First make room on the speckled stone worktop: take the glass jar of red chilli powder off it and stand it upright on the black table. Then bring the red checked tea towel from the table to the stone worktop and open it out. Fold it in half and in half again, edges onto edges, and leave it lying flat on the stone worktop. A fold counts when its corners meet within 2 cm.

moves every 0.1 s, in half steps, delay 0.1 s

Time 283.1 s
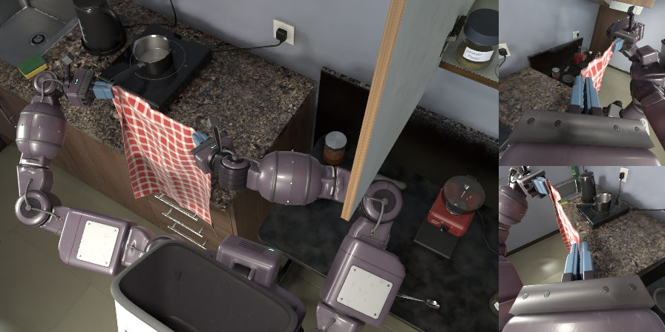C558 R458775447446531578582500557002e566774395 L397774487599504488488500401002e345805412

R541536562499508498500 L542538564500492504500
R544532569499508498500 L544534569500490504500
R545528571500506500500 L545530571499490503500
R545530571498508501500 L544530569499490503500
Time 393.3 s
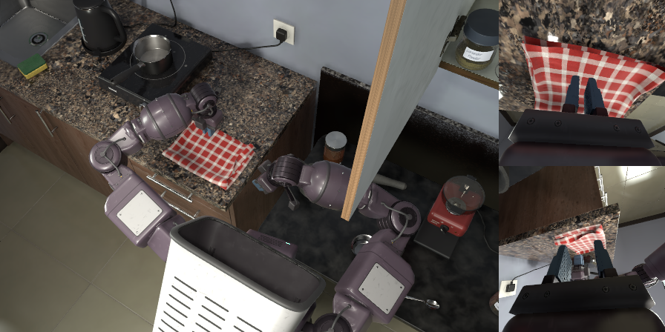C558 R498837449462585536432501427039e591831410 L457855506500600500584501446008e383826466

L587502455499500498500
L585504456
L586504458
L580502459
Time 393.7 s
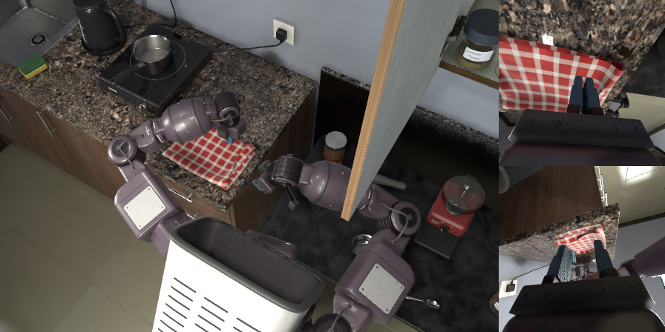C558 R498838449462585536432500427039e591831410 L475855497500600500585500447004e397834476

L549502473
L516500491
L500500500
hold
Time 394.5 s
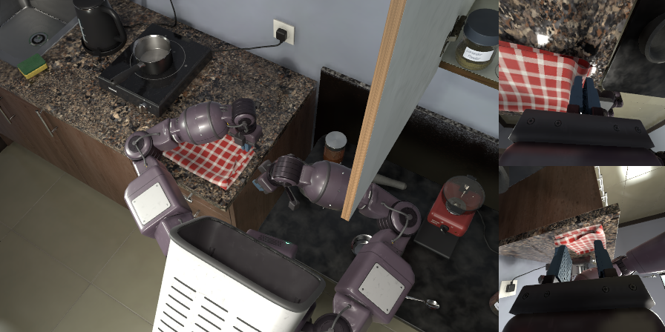C558 R498837449462585536432501427039e591831410 L485856492504600498584495447004e400837479

L508514493486500478500
L506514494490500485500
L507514496496500493500
L509514495
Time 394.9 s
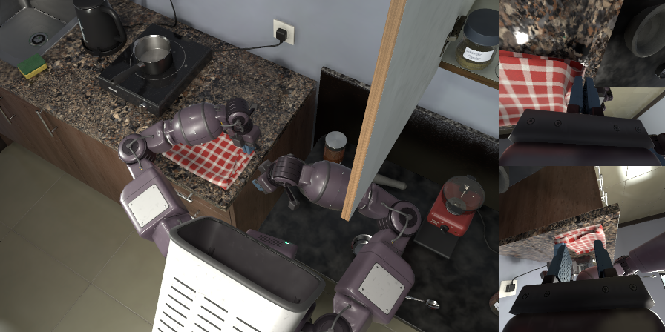C558 R498837449462585536432501427039e591831410 L486859491517598489583479448004e397837477

L509514495
L509514495
L509514495
L508514493
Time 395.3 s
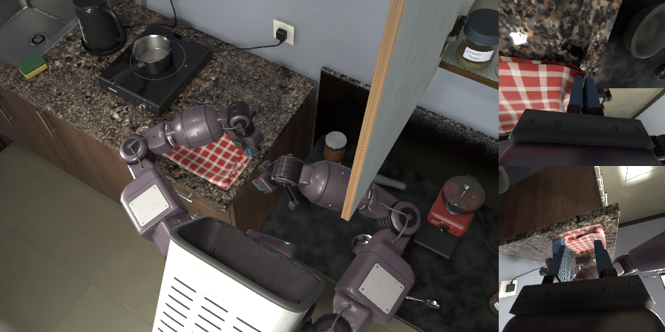C558 R498837449462585536432501427039e591831410 L488862490518598489583479448004e398838477

L506516494
L504514498
L500512500
hold
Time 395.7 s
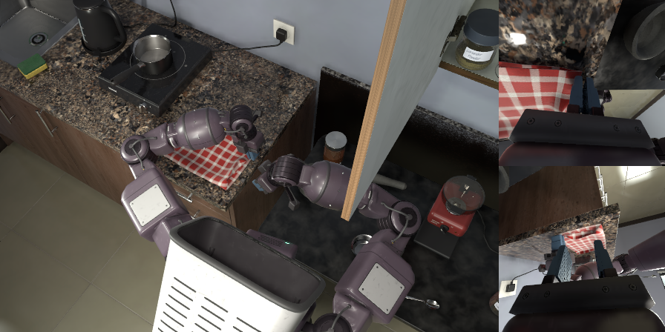C558 R498837449462585536432501427039e591831410 L489865489518598489583479448004e398839477

hold
L500492500
L501480502e503488501
L500470500
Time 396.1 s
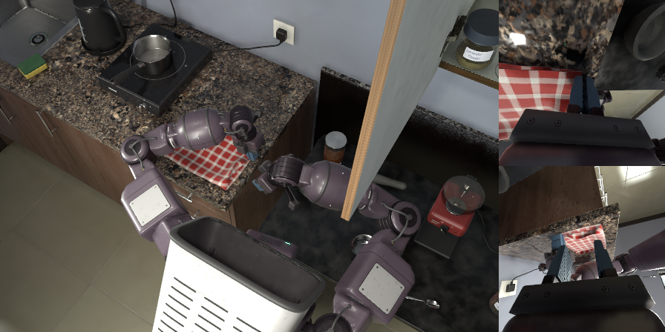C558 R498837449462585536432500427039e591831410 L489864489518598489583479448004e398838478

L500466500
L500466500
L500468500
L500480500
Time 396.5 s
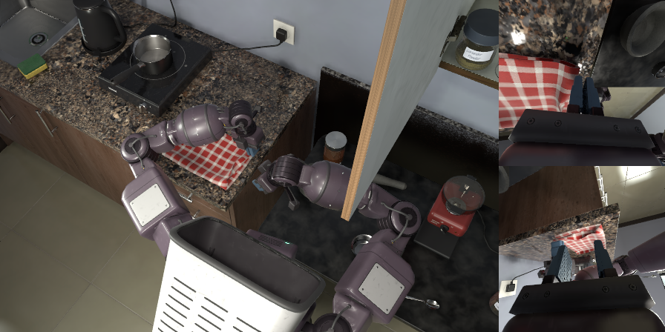C558 R498837449462585536432501427039e591831410 L489857489518598489583479448004e399837478

L500492500
hold
hold
L481502490
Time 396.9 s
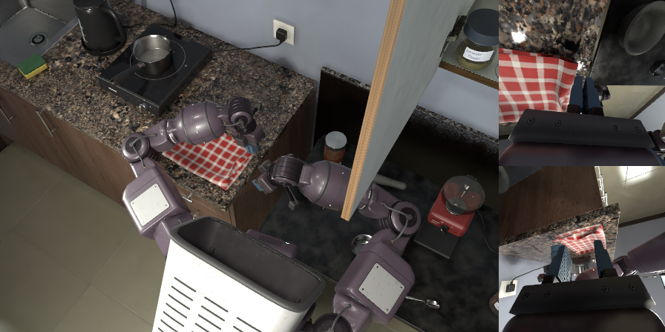C558 R498837449462585536432500427039e591831410 L489855489518598489583479448004e400837478

L462504480
L453504476
L455504477
L462506480498500501500
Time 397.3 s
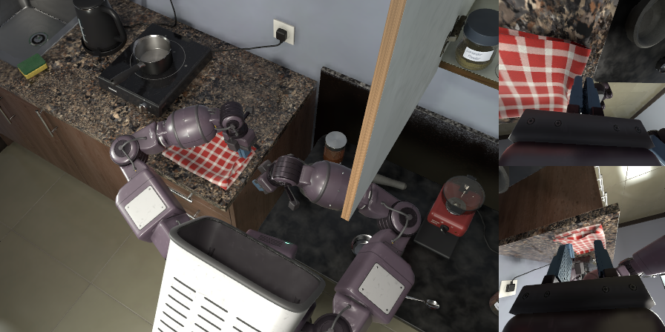C558 R498837449462585536432501427039e591831410 L480856484518598489583479448004e389831471

L470508482
L486514487
L501518493
L509516495
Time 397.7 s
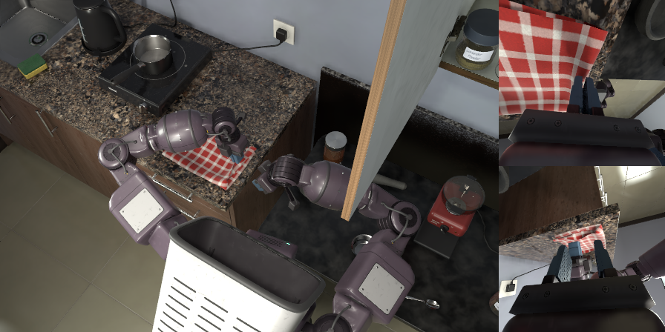C558 R498837449462585536432501427039e591831410 L477859481517598489583479448004e385828468

L511512494
L511510492
L512512493
L512512493
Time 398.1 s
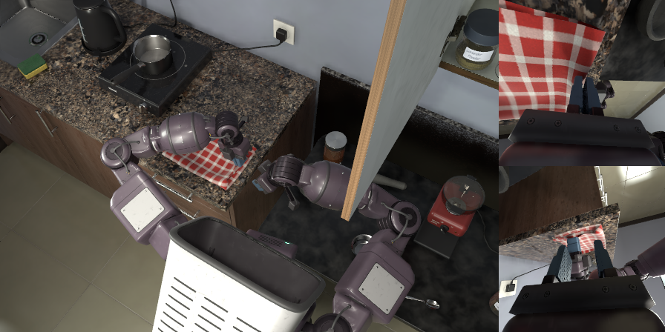C558 R498837449462585536432501427039e591831410 L479862480517598489583479448004e387830469

L512510493
L510510493
L509512495
L504512498
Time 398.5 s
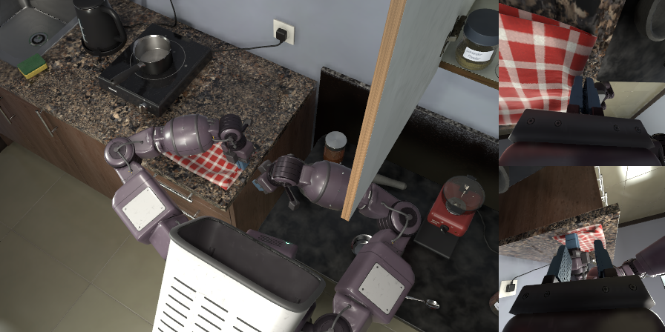C558 R498837449462585536432501427039e591831410 L481864479517598489583479448004e388832471

L500512500
hold
L500500500
L500490500
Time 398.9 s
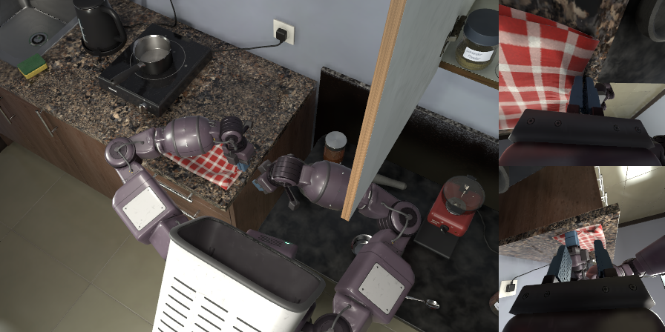C558 R498837449462585536432501427039e591831410 L482865479517598489583479448004e388832471

L500480500
L500470500
L500466500
L500466500
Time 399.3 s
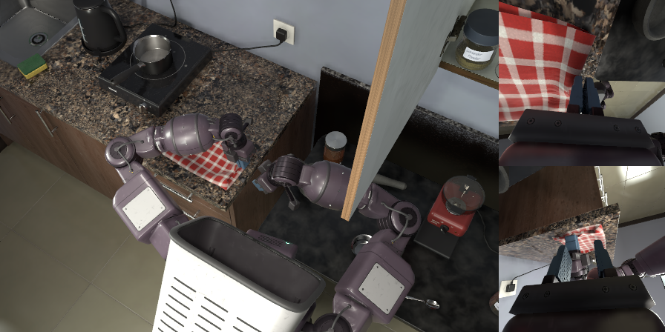C558 R498837449462585536432501427039e591831410 L481859479517598489583479448004e389832471

L500468500
L500480500
hold
hold
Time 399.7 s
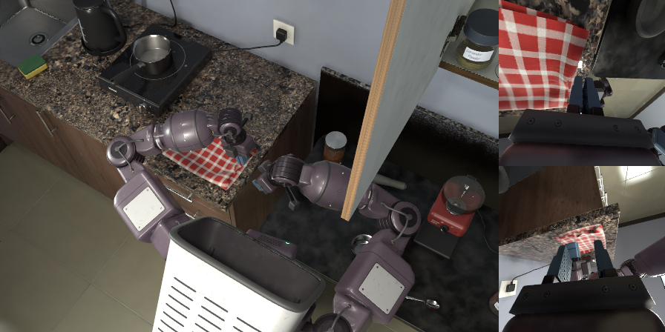C558 R498837449462585536432501427039e591831410 L481855478517598489583479448004e390831472

L484464504500500500540
L466426509500500500540
L453412510502500499540
L446422509500500500540
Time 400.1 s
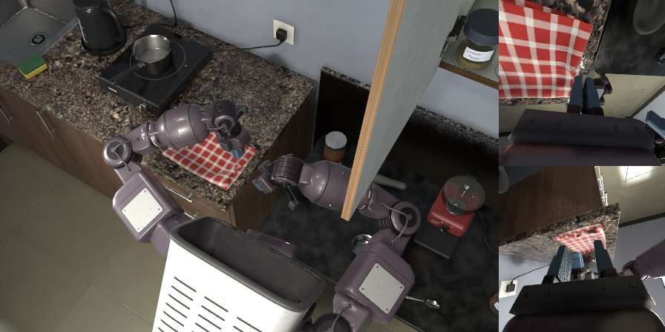C558 R498837449462585536432501427039e591831410 L475843480518598489583479448004e387827469

L432436510499500498540
L419446510497500495540
L406454508496500493540e432442409
L401460506494500494527e438448404
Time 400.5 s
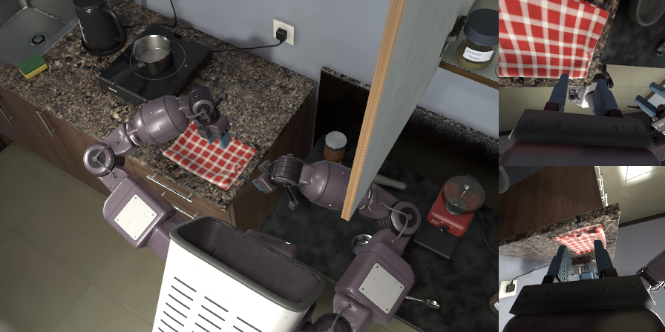C558 R498837449462585536432501427039e591831410 L458830482521597487582476448052e375816454

L397464508494500494500e447458406
L397464508495500496500
L396460506497500495500
L397464508497500495500
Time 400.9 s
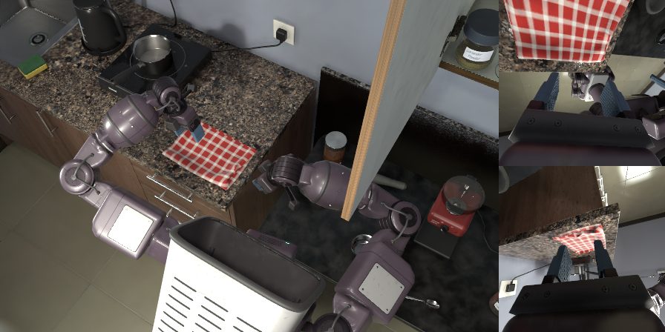C558 R497837449462585536432501427039e591831410 L436822483526595484580470449070e365808435

L398464510497500495500
L405466509495500496500e484502463
L440478503
L480494502
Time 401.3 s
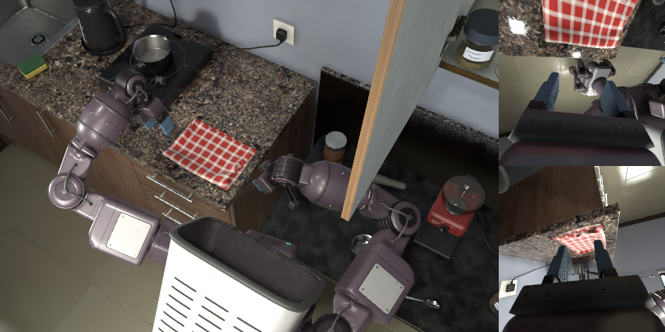C558 R497837449462585536432501427039e591831410 L417815485529594482579465450070e361808426

L501500502
hold
L501502502500500500500
hold
